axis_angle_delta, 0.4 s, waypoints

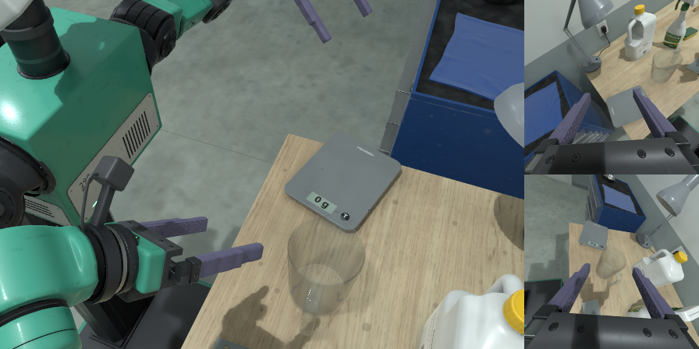R 370 -121 302, 40 70 -59, 91 -27 30, 80. L 393 317 333, 71 -31 -63, -51 -84 -17, 80. Camera 512 -356 755, -23 58 -78, 93 37 0

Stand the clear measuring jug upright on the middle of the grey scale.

right position: 7.4 3.9 -4.8; rotation: 0.42 0.55 -0.72 18.4; gripper: 6.3
left position: 0.0 0.0 0.0
